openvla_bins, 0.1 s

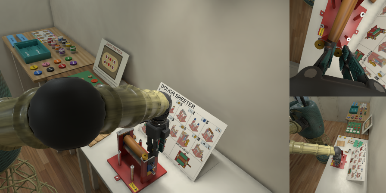R 44 211 952, -4 81 58, 68 -40 61, 21. Base. Camera 913, 3 -82 -58

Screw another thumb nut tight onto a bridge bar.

128 128 128 127 162 152 35 128 128 128
